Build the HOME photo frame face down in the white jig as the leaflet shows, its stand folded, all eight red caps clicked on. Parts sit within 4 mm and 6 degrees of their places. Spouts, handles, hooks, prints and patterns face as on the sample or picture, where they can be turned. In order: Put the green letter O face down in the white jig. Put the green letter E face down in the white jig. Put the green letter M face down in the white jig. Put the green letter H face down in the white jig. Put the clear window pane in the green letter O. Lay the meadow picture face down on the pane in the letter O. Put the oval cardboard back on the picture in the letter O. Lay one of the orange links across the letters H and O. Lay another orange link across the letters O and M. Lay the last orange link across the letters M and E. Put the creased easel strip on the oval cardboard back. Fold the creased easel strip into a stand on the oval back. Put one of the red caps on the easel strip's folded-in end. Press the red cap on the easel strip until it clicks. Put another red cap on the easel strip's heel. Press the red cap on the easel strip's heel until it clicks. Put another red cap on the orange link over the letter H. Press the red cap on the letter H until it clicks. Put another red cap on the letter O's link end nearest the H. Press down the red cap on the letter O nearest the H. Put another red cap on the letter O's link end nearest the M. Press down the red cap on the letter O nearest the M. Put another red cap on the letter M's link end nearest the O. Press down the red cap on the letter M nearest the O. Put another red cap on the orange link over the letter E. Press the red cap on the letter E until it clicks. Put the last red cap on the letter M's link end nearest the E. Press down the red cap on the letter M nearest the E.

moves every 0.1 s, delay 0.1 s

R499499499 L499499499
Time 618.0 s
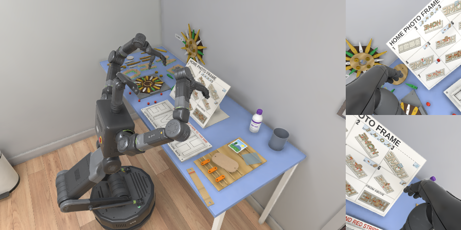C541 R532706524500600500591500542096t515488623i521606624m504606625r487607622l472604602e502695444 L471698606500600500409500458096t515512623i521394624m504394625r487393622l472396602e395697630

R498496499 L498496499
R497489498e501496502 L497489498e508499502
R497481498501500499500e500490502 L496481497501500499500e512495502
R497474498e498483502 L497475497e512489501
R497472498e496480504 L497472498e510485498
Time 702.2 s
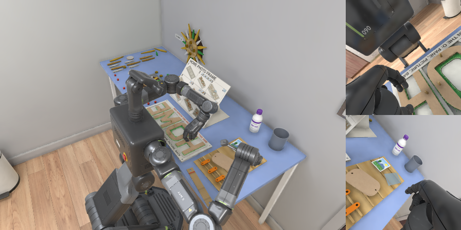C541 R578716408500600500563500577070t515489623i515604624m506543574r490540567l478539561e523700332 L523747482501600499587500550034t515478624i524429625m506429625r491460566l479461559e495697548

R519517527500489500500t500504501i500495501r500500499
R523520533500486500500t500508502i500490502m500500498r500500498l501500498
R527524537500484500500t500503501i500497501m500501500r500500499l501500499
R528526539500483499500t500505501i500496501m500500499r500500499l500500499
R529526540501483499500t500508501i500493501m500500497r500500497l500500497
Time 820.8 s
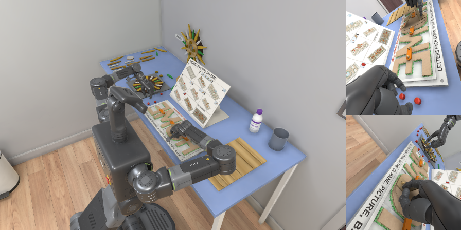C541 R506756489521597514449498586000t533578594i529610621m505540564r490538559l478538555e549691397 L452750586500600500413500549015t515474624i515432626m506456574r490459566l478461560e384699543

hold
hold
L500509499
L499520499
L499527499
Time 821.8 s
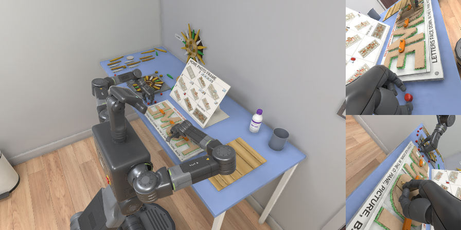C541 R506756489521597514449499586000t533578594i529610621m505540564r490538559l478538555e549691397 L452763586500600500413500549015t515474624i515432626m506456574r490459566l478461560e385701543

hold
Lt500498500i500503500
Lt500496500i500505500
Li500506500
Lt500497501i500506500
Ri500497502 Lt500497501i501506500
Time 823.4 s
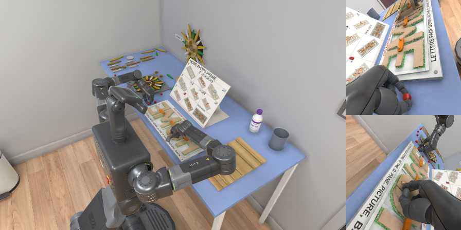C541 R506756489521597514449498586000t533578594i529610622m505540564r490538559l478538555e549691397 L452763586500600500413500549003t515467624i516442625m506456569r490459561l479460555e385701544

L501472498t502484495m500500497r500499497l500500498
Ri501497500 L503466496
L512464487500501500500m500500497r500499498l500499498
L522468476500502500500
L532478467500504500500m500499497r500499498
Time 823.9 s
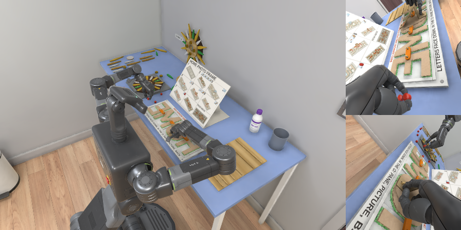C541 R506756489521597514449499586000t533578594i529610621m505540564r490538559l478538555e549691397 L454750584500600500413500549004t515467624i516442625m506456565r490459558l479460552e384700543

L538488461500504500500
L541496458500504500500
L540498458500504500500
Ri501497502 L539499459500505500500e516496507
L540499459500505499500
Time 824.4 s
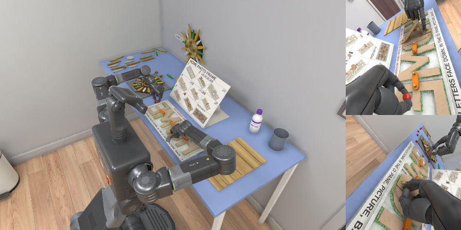C541 R506756489521597514449499586000t533578594i529610620m505540564r490538559l478538555e549691397 L472745566500600500416499555004t515467624i516442625m507455563r490458556l478459551e388699544

Ri501495502 L540499459500504499500
L540499458499504500500
L540499458499505500500
L540499459500505499500
L539499459500504499500e533495504
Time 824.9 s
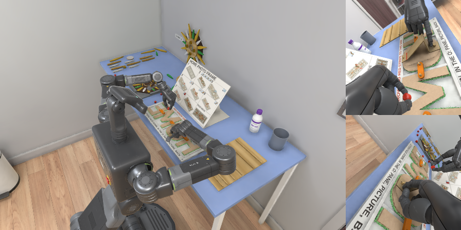C541 R506756489521597514449499586000t533578594i529610621m505540564r490538559l478538555e549691397 L492745546500600500421500562004t515467624i516442625m507455563r490458556l478459551e401698548

L539498459500504500500e537494503
L538498460500504500500e539495501
L535501463500504500500e536499500
L531501468500503499500e533497498
L525505473500503499500
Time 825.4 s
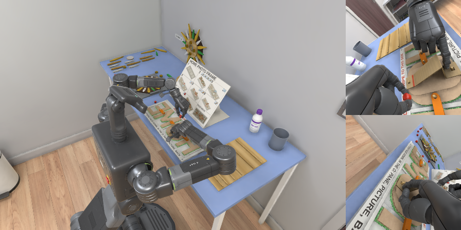C541 R506756489521597514449499586000t533578594i529609621m505540564r490538559l478538555e549691397 L512745526500600500426500567004t515467624i516442625m507455563r490458556l478459551e420696549

Ri500497502 L517508481500502499500
L509514489
L503510495
Ri500498501 L501503498
Ri500496501
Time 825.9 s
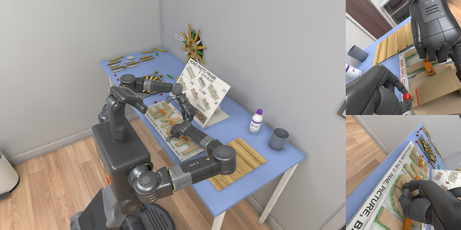C541 R506756489521597514449498586000t533578594i529609622m505540564r490538559l478538555e549691397 L520750518500600500428500570004t515467624i516442625m507455563r490458556l478459551e429697548

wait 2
Ri500499500
hold
L500500498
L500504497
L501509497
L501511497
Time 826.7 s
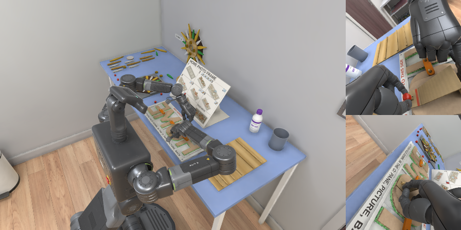C541 R506756489521597514449498586000t533578594i529609622m505540564r490538559l478538555e549691397 L520750518500600500428500569004t515467624i516442625m507455563r490458556l478459551e429697548

L500510498
Ri501499500 L499508499
L499506499
L500504499
hold
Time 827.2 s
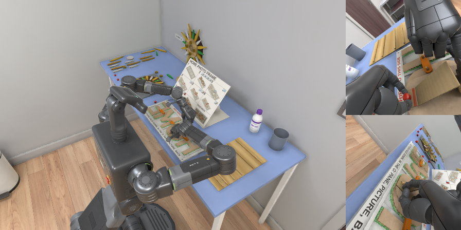C541 R506756489521597514449498586000t533578594i529610621m505540564r490538559l478538555e549691397 L520755517500600500428500569004t515467624i516442625m507455563r490458556l478459551e429700548

hold
hold
hold
Ri500498501 L500499499
hold
hold
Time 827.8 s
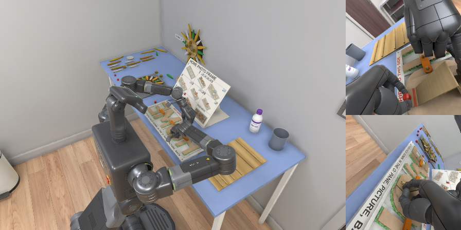C541 R506756489521597514449499586000t533578594i529610621m505540564r490538559l478538555e549691397 L520755517500600500428500569004t516467624i516442625m507455563r490458556l478459551e429700548

hold
hold
L500499499
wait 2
Ri501498501 Lt501489497i502511497
Lt500497499i500503499
Lt500501500i500499500
Ri501497501 Lt500501500i500499500
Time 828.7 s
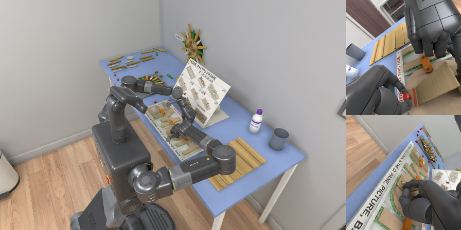C541 R506756489521597514449499586000t533578594i529610621m505540564r490538559l478538555e549691397 L521755517500600500428500569005t516468624i516442626m507455563r490458556l478459551e429700548

Lt500502500i500498500
Lt500502500i500498500
Lt500505500i499494500m500500502r500501502l500500502
Lt499505500m500501505r500501504
Ri500497501 Lt499505500m500503506l501502505
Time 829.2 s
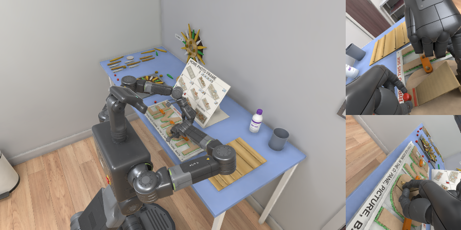C541 R506756489521597514449498586000t533578594i529610621m505540564r490538559l478538555e549691397 L521755517500600500428500569011t516472624i515437626m507455564r490458557l478459552e429700548

Lt499502500m500500505r500501506l500501503
Lm500499504l500500503
L499499499m500499504r500501504l500500503
Lm500500502l500500502
L499494499m500500502r500500502
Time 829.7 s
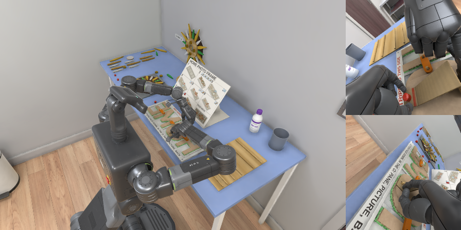C541 R506756489521597514449498586000t533578594i529610621m505540564r490538559l478538555e549691397 L520755517500600500428500569015t515475624i515434626m507456572r491460565l478460558e429700548

L500490498t500499500m499500502l501501501
L500486498t500498500
L498487500
L492491508t500498500m500500501
L488497513
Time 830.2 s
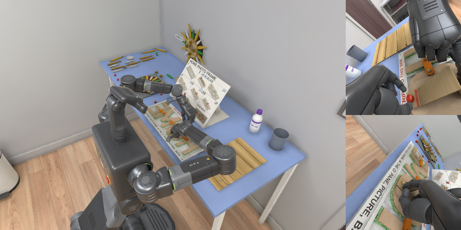C541 R506756489521597514449498586000t533578594i529610621m505540564r490538559l478538555e549691397 L520751518500600500428500569013t515473624i515434626m506456574r491460566l479461559e429698548

L490503510
L496506503
L500508499
L500511499
L499511500501501501500
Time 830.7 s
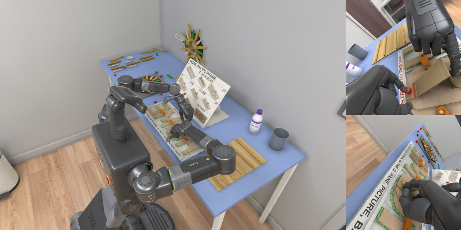C541 R506756489521597514449499586000t533578594i528610621m505540564r490538559l478538555e549691397 L517752521501600499428501569011t515472624i515435625m506456574r491460566l479461559e425699549

hold
hold
R500499499 L499508501t500501500i499496500
R498490498 L499499501t500502500i499494500
R496477496i502497501 L497488502i499493501
R494463496i501500500 L489481508502499500500t500502500e488488501
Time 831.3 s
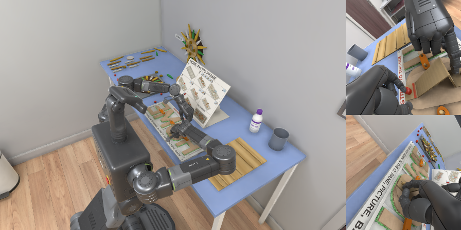C541 R506755489521597513449499586000t533578594i529608622m505540564r490538559l478538555e549690397 L517752521501600499429501570013t515473624i515434625m506456574r491460566l479461559e425700549

R495454493i500502499 L478480516504500497500i500499500
R501449487500501500500 L466487526505500496500i500502500
R510451479500503501500 L459495532505500495500
R521463468499505503500e505484460 L456500536506500495500
R529476458499506504500e507492447 L456501535506500495500i500501500
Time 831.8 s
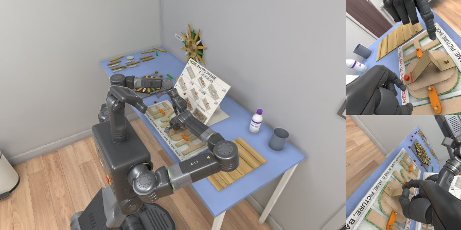C541 R506734484522597513451500587000t533578594i529609621m505540564r490538559l478538555e549679390 L505746532506600505428500570016t515474624i515431626m506456574r491460566l479461559e411697549

R534485451498507504500e506499441 L457501536506500495500
R535489449498507504500e503505439 L457501535506500495500
R535490449498508505500e499509440 L456502536506500494500
R534491450498508505500e494508442 L455502536506500494500
R534491451498507504500 L456502537506500495500
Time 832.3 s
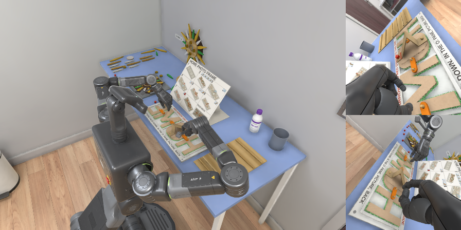C541 R522726461516598509461498592000t533578594i529609621m505540564r490538559l478538555e550679361 L484747551515598516428500570016t515475624i515432626m506456574r491460566l479461559e387699544

R533491451498507504500 L456502536506500495500
R534491451498507504500 L457501536506500495500
R535491451498508505500 L457502536506500495500
R535492450498508504500e480509458 L457503536506500495500
R535491451498508504500e479506462 L457503536506500495500
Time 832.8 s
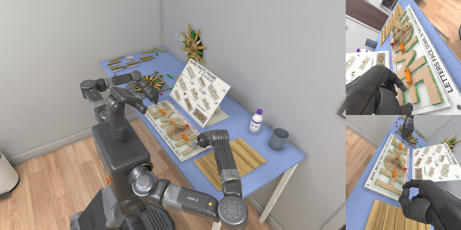C541 R539721436509599505474498596000t533578594i529609621m505540564r490538559l478538555e544685335 L462748570525593525428500570016t515475624i515432626m506456574r491460566l479461559e370699536

R534491452498507504500 L459502535506500495500e486503491
R532492455498507504500 L462502532505500495500
R529493460499506504500 L467501529505500496500
R526493465499505503500 L471501526504500497500
R521495471498504502500 L477501521504500498500
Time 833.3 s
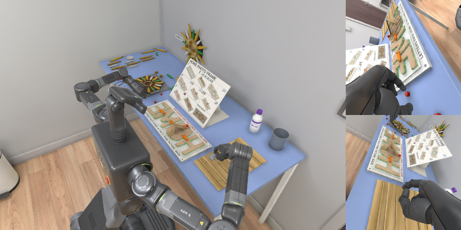C541 R555717413503600502486498599000t533578594i529609621m505540564r490538559l478538555e534689319 L442749587533588534428501570016t515475624i515432626m506456574r491460566l479461559e364700531

R517496478498503502500 L482501516503500498500
R510498488499502501500 L490500509
R505500495
hold
hold
